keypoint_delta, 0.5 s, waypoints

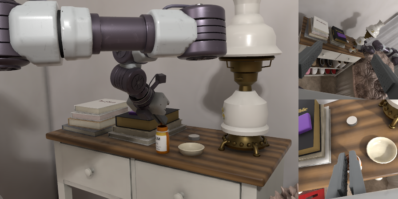R 38 231 923, 42 67 61, 83 0 -56, 7. L -613 -71 862, 88 22 42, 47 -42 -77, 104. Camera 1145, -1 17 99, 100 3 0

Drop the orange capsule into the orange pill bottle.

R499502500488499508513499491 L500500499500500500500499500
